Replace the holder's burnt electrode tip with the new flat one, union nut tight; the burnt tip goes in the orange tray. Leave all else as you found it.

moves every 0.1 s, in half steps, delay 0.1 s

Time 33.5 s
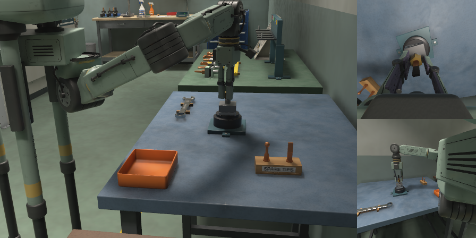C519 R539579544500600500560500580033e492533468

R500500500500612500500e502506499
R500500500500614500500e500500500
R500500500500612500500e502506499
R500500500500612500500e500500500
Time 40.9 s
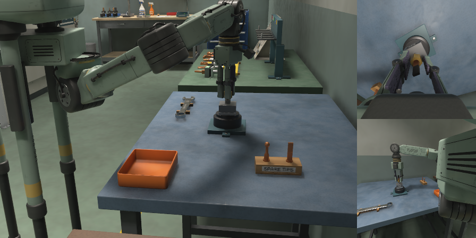C519 R539579544500600500575500566033e492533469

R500500500500612500500e504508499
R500498500500614500500
R500500500500614500500e502506499
R500500500500614500500
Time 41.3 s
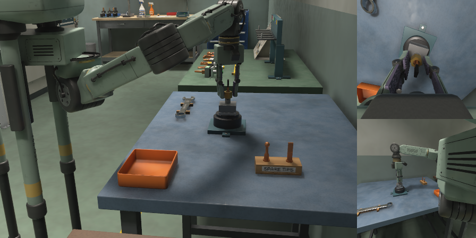C519 R539579544500600500600500493033e492533468

R500502500500612500500e502504500
R500500500500612500500
R500500500500614500500e502504500
R500498500500612500500
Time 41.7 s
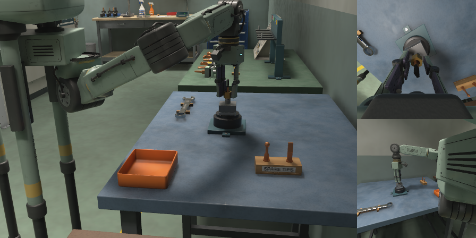C519 R539579544500600500564500424033e491533468

R500500500500612500500e504508499
R500500500500612500500
R500502500500612500500e504506499
R500500500500612500500
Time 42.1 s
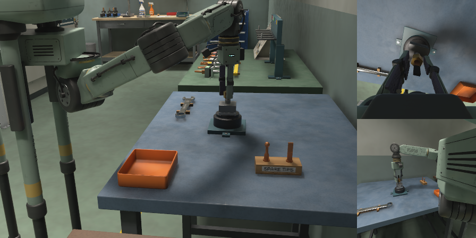C519 R539579544500600500491500400033e492533468

R500500500500614500500e504508499
R500500500500612500500
R500500500500612500500e502508499
R500498500500606500500
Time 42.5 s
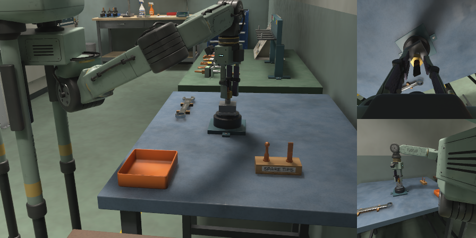C519 R539579544500600499422500437033e492533469

R500500500502576500500
R500500500500540500500
R500500500500514500500
R500500500
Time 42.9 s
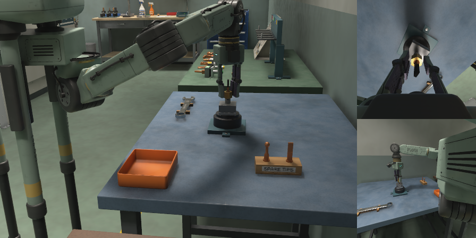C519 R539579544500600500405500469033e491532469

hold
R500500500500498500467
hold
R500500500500500500500
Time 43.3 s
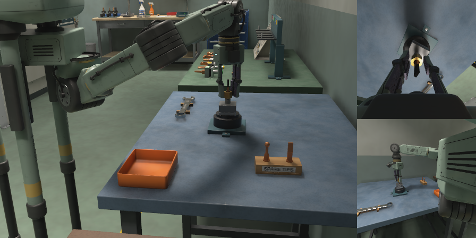C519 R539579544500600500405500469029e491532469

hold
hold
hold
hold
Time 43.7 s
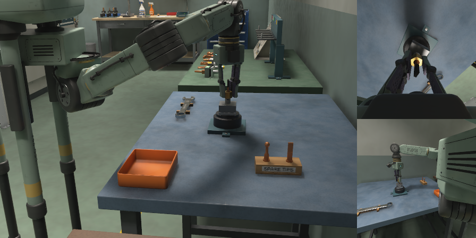C519 R539579544500600500405500469023e491532469

hold
R500500500500454500500
R500500500500408500500
R500500500500384500500e521542499
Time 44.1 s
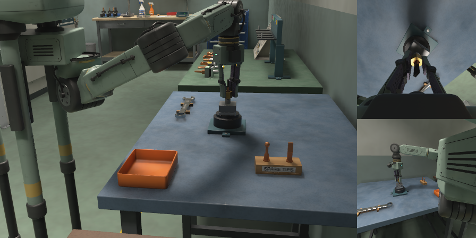C519 R539579544500600500419500442023e493536468

R500500500500384500500
R500500500500382500500e516536500
R500500500500384500500e506510501
R500500500500382500500e502504500
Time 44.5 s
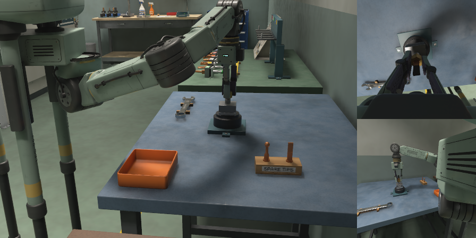C519 R539579544500600500488500401023e496542468

R500500500500384500500e500498500
R500500500500382500500e502502500
R500500500500382500500e502504500
R500500500500384500500e500502500
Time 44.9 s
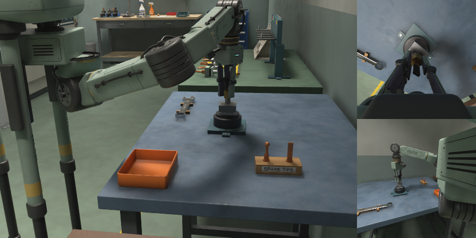C519 R539579544500600500564500423023e496542468

R500500500500382500500e500500500
R500500500500384500500e498492501
R500500500500382500500e502504500
R500500500500384500500e500496502
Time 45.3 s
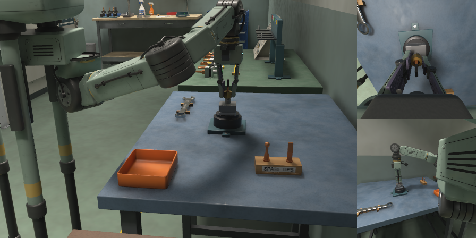C519 R539579544500600500600500497023e496542468

R500500500500384500500e502502500
R500500502500384500500e500498500
R500498502500384500500e501500502
R500498500500382500500e502506500
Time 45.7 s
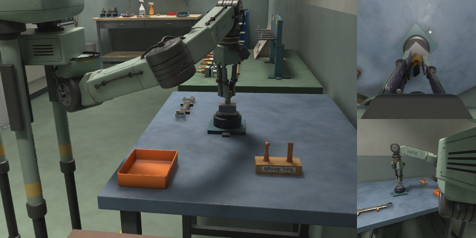C519 R539579544500600500571500570023e496542468

R500498500500384500500e500498502
R500496500500386500500e502502500
R500496502500394500500e498490501
R500496500500432500500e496486501
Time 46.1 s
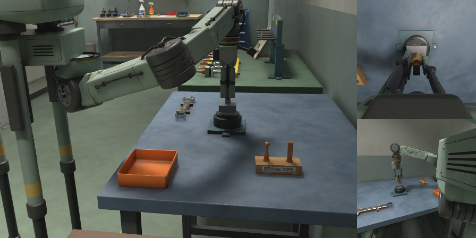C519 R539579544500600500499500600023e496542468

R500498500
hold
hold
R500484500
R500466500
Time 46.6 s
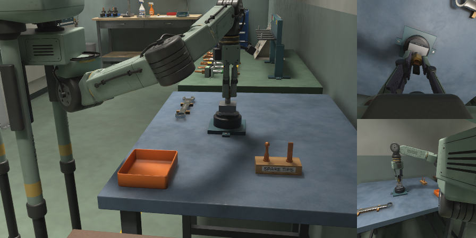C519 R539578544500600500488500599023e495540468

R500444500e497472514
R500434500e494464517
R500432500e494464517
R500442498e495472513
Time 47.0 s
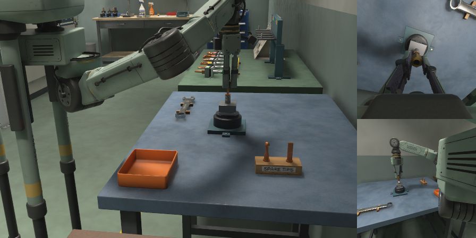C519 R539567544500600500488500599023e494534471

R507460481500508500500e491482502
R516476459500518500500e483490486
R526498428500532500500e475500467
R534516405500542500500e468508455
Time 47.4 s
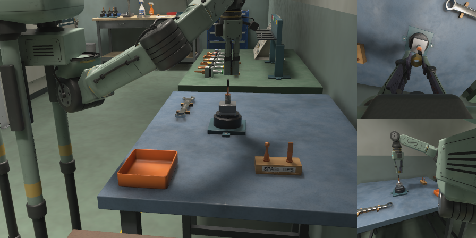C519 R541559538500600500496500600023e491532469

R538530396500548500500e466514453
R539530392500550500500e467514457
R539528392498550500500e470514462
R539528392498550500500e473514467
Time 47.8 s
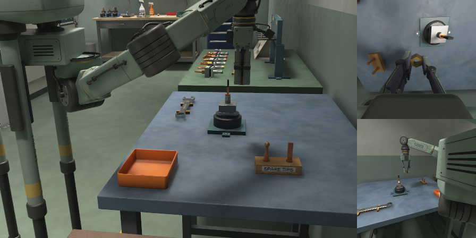C519 R549565517500600500529500596023e485535460

R541530393498548500500e476512471
R541530393500548500500e479512476
R538528396500548500500e484512482
R538526394498550500500e487514485
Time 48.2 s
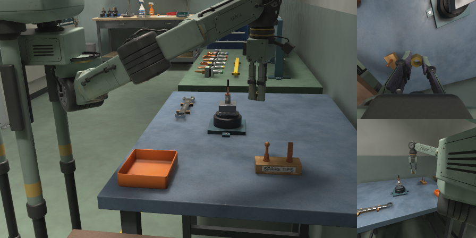C519 R557571495499600501560500580023e481538455

R538528394499550498500e495512488
R538530394499548498500e500514492
R536534402498544500500e503516497
R534540413498540500500e509518498
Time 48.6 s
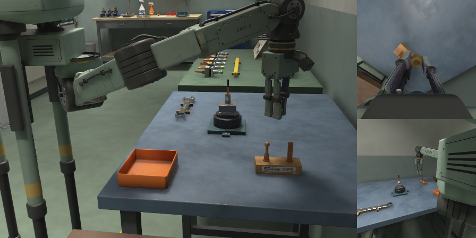C519 R564576473500600500584500555023e481541453

R521544448498526500500e505520495
R510540476e500522492
R503524495499502498500e498512493
hold
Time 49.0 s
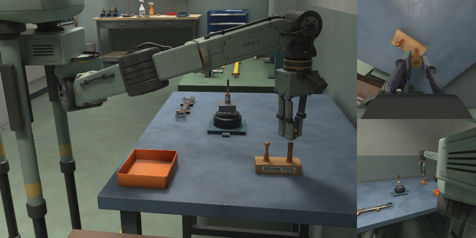C519 R568585463500600500591500541023e481545452

hold
hold
hold
R500504502
R497508503
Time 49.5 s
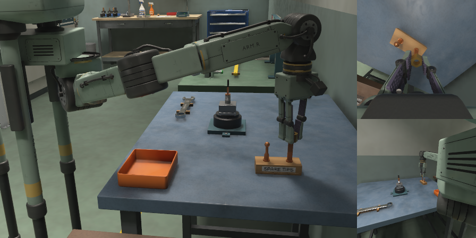C519 R568585464500600500591500541023e481545452

R497512503
R498512501
R500510500
R500510500
